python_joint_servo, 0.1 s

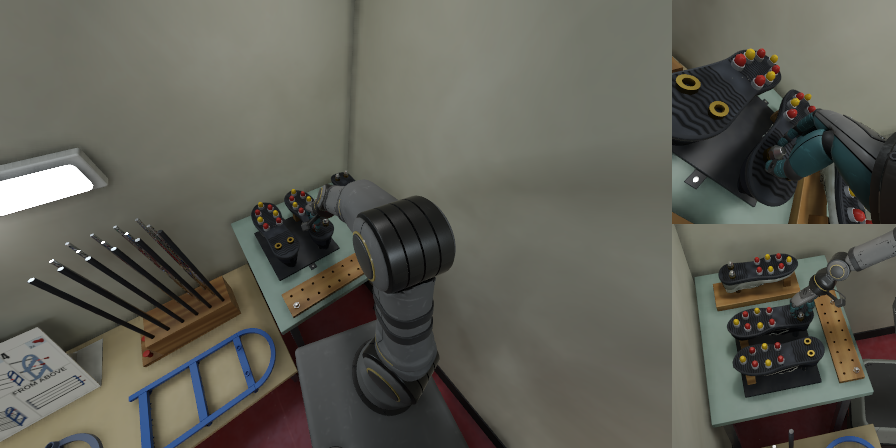R joints -29 9 -28 120 32 18 -37, 496 46 939, -1 -1 -100, 98 20 -1, 13, tips 13 21 105, 13 58 106, 6 37 62. Torso joints 520. Base. Camera 14 134 1490, 63 -21 -75, -32 -95 0
arm.servo_j([-0.505, 0.166, -0.491, 2.095, 0.560, 0.311, -0.641])
arm.gripper.move(0.013)
arm.move_thumb(0.013, 0.021, 0.105)
arm.move_index(0.013, 0.058, 0.106)
arm.move_middle(0.006, 0.037, 0.062)
torso.move(0.520)
base.move(0.000, 0.000, 0.000)

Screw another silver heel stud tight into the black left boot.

arm.servo_j([-0.191, 0.243, -0.296, 1.981, 0.920, 0.626, -1.429])
arm.move_index(0.013, 0.057, 0.105)
arm.move_middle(0.005, 0.037, 0.062)
